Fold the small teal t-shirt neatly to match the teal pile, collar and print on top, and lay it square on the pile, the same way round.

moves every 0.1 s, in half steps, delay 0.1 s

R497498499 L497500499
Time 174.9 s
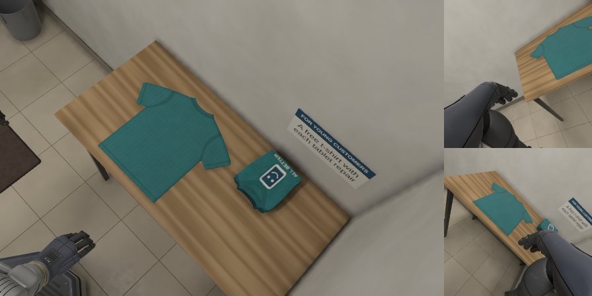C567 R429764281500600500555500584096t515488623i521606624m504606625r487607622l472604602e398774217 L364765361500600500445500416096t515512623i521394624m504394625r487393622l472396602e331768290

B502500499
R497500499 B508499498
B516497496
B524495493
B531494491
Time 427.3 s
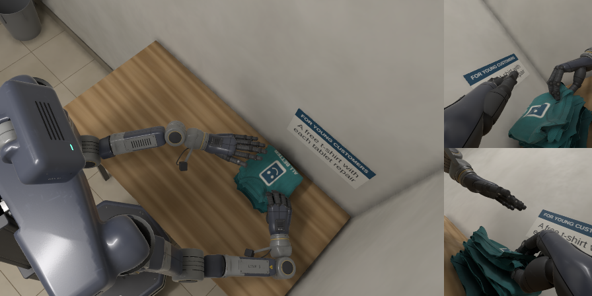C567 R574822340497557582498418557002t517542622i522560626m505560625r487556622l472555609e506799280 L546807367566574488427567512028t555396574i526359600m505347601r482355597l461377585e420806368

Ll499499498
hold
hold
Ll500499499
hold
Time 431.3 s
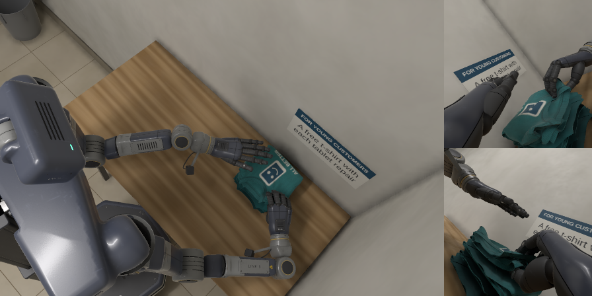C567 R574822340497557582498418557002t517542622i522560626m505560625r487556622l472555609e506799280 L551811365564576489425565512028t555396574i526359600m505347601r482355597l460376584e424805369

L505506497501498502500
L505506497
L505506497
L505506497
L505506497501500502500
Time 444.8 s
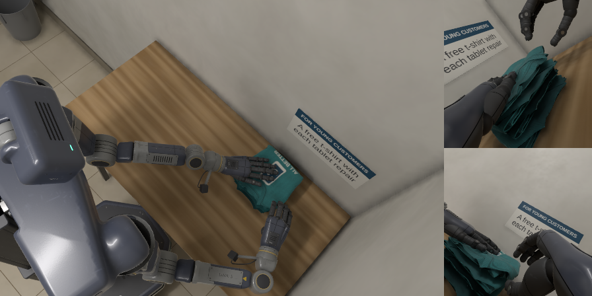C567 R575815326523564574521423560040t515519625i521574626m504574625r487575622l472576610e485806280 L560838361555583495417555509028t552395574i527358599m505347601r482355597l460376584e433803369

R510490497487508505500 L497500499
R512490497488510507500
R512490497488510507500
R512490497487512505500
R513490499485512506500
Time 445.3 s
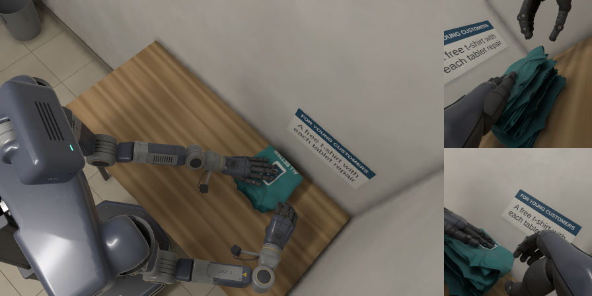C567 R578813325525573563531432566040t515519625i521574626m504574625r487575622l472576610e486806280 L560838361555583495417555509028t552395574i527358599m505347601r482355597l460376584e433803368

R514490501485510506500
R517490502485510506500
R520492502485512506500
R521492504485512506500
R517494506488510507500
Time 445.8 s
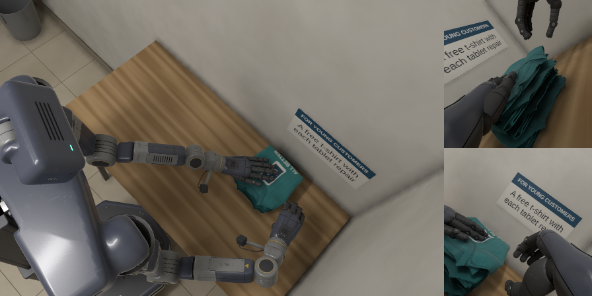C567 R584811325526583549543444571040t515519625i521574626m504574625r487575622l472576610e489805280 L560838361555583495417555509028t552395574i527358599m505347601r482355597l460376584e433803368

R517494506488510507500
R519496505487510505500
R517496506489508504500
R516496507490508503500
R515496505490508503500
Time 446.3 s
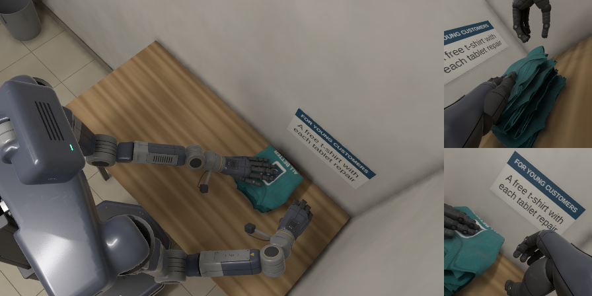C567 R590811326525590536553456572040t515519625i521574626m504574625r487575622l472576610e495804280 L560838361555583495417555509028t552395574i527358599m505347601r482355597l460376584e433803368

R513496506491506505500
R510498506493506504500
R507498505494504501500
R504498502496502500500
R501498502 Li500499498
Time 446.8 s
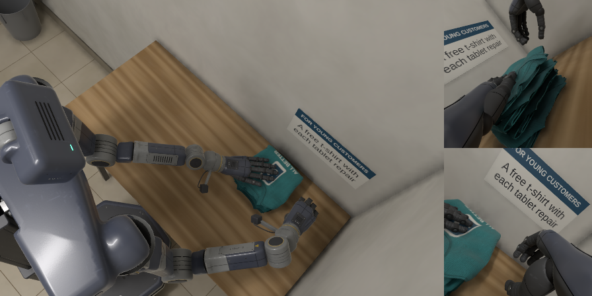C567 R593811327524593529557462573040t515519625i521574626m504574625r487575622l472576610e498802280 L560838361555583495417555509028t552395574i527358599m505347601r482355597l460376584e433803368

hold
Li500498497
Li500497497
hold
hold
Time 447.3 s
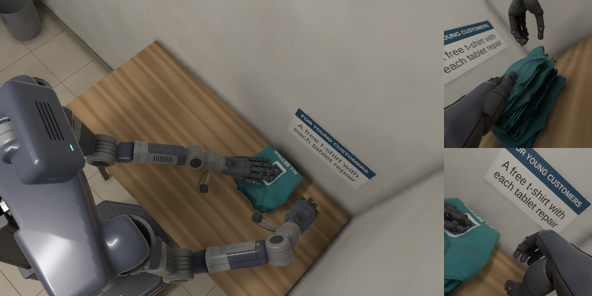C567 R593811327524593529558462573040t515519625i521574626m504574625r487575622l472576610e498802281 L560838361555583495417555509028t552395574i526357598m504347601r482355597l460376584e433803368

Li500498497
Rt500502500i500498500m500499500r500498500 Li500499499
R499500503500502504500t501503500r500495500l500496500 Li500501500
R501504506502504511500t501511498i500494499m500497499 Lt500500499
R501508509501504513500t500504500i500497500m500496500l500497500
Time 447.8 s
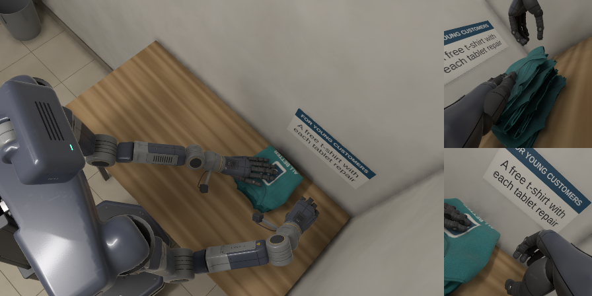C567 R594811327521593529560464571034t515523624i521572626m504573625r487571622l472574610e499802281 L560838361555583495417555509028t551395574i526357597m505347601r482355597l460376584e433803368

R501508509501502513500t501510498i500494499m500497500l501498500
R501506509502502515500t501518495i500489498m501495499
R501506509502504515500t500497500i500501500m500499500 Lt499500501
R498508508499504514500i500504501
R498506508499504514500
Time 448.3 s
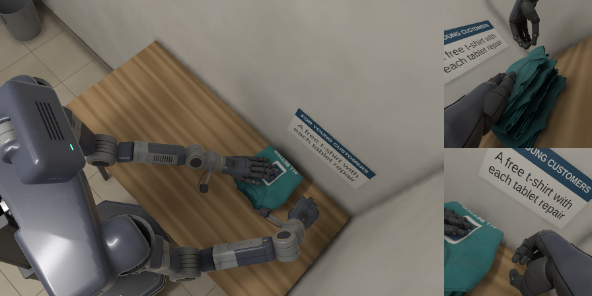C567 R594814330508595529567473569023t515529623i521567625m504569625r487570622l473572610e504800282 L560838361555583495417555508028t550395574i526357597m505347601r482355597l460376584e433803368

R496504509502504515500 Lt501500500
R496506509502504515500
R498506508501504513500 Lt501501500
R496506509501504513500
R495504507502504515500
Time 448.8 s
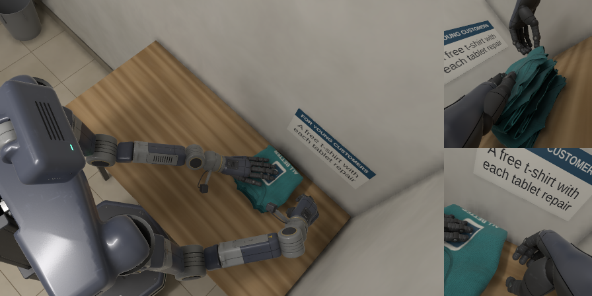C567 R593816332495595530573482566030t515524624i521569626m504569625r487570622l473572610e507798283 L560838361555583495417555508028t550395574i526357597m505347601r482355597l460376584e433803368

R494504506502504515500
R492504507501502509500
R492504507500500504500
R491504508
R491504508
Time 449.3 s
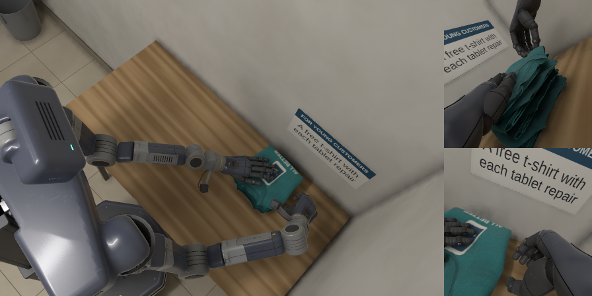C567 R591818334488594531575488565030t515524624i521569626m504569625r487570622l473572610e508798283 L560838361555583495417555508028t550395574i526357597m505347601r482355597l460376584e433803369

R489504509
R488504507
R490504506 Lt501500500
R491502508
R491502508
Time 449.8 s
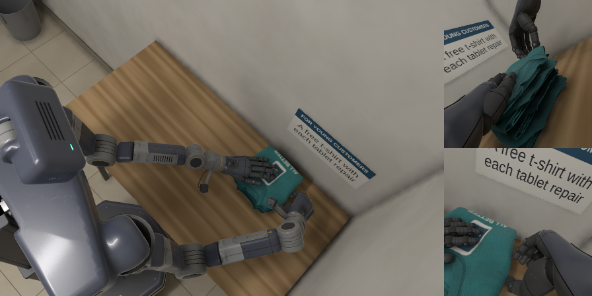C567 R589819336488594531575488565030t515524624i521569626m504569625r487570622l473572610e506799284 L560838361555583495417555508028t551395574i526357597m505347601r482355597l460376584e433802369

R491504508
R491504508
R491504508
R491502508
R490502506
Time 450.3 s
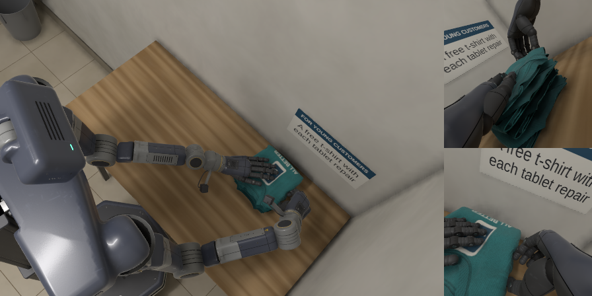C567 R587820338488594531575488565030t515524624i521569626m504569625r487570622l473572610e504800284 L560838361555583495417555508028t551395574i526357597m505347601r482355597l460376584e433803368

R491502505
R491502508 Lt499499500
R491500508
R491500505 Lt499500500
R493500504t500500501 Lt500501500
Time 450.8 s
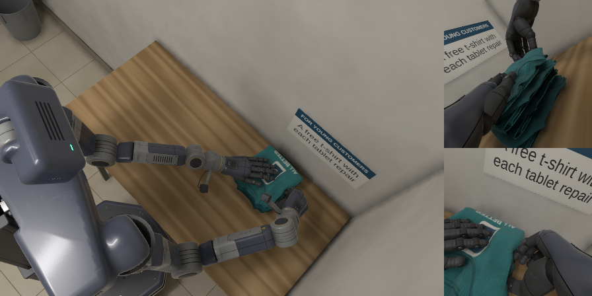C567 R585821340488594531575488565030t515524624i521569626m504569625r487570622l473572610e503800284 L560838361555583495417555509028t551394574i526357597m505347601r482355597l460376584e433803368

R496500505 Lt501501500
R497500502 Lt501500500
Lt499499500
hold
Ri500501499 Lt500501501
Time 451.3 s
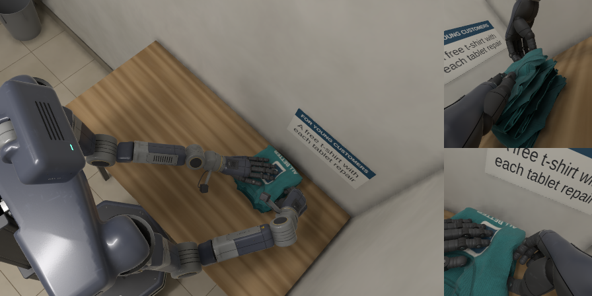C567 R585821340488594531575488565029t515525625i521569626m504569625r487570622l473572610e503800284 L560838361555583495417555509027t550394574i526357597m505347601r482355597l460376584e433803368

R501500497 Lt501501501
R504500495
R506500494
R508500491t499499499
R509498488i500500501
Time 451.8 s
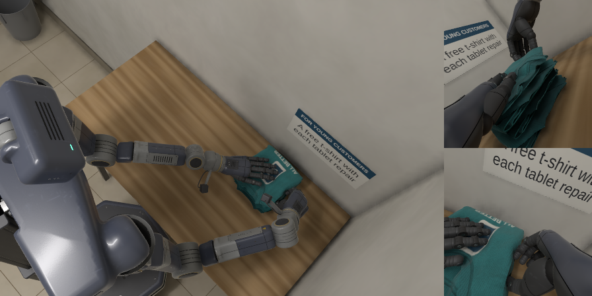C567 R587822339488594531575488565030t515524625i521570625m504569625r487570622l473572610e504800284 L560838361555583495417555508028t551395575i526357597m505347601r482355597l460376584e433803368

R511498487
R513500486 Lt501500499
R516498484i500499500
R517498481
R519500480 Lt499500500
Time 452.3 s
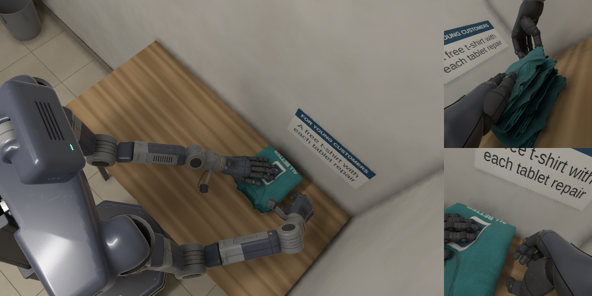C567 R591822334488594531575488565030t515524624i521570625m504569625r487570622l473572610e507798283 L560838361555583495417555508028t551395574i526357597m505347601r482355597l460376584e433803368

R513500486
R504498495
Lt501500500
hold
L497498499500500500500
R497498499 L497494499
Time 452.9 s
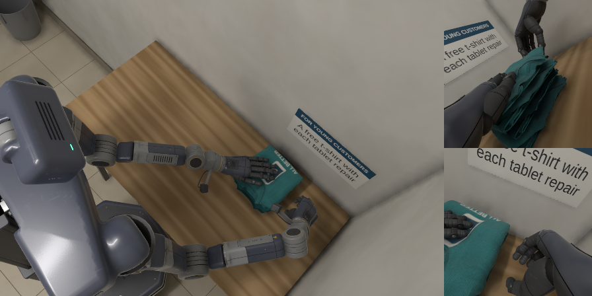C567 R593822332488594531575488565030t515524624i521569625m504569625r487570622l473572610e508797283 L560838361555584495417555508028t551395574i526357597m505347601r482355597l460376584e433803368

L499490498
L497486499
L497482499499500498500
L497484499t503501501
L497484499t504501501
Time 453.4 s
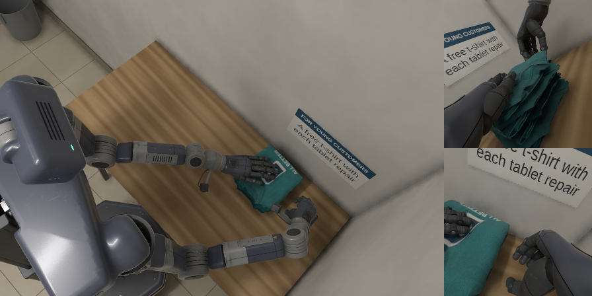C567 R593822332488594531575488565030t515524624i521569625m504569625r487570622l473572610e508797283 L560835361555583494417555508028t552395574i526357597m505347601r482355597l460376584e433803367

L497484499t504501500
L497484499
L497486499t501500500
L498488501501500497500
L500488500
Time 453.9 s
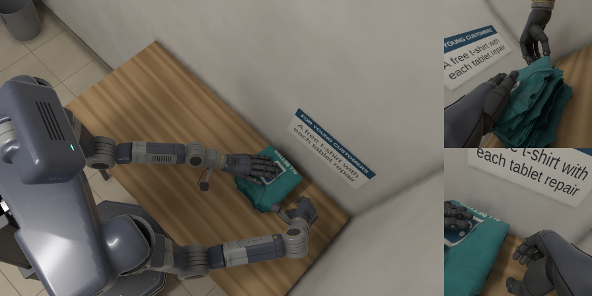C567 R593822332488594531575488565030t515524624i521569625m504569625r487570622l473572610e508797283 L560831361556583494418556508030t556396574i526357597m505347601r482355597l460376584e433803367

L499488498t498499500
L502488496t496499500
L506488494
L509490492t499500500
L510490490t503501500
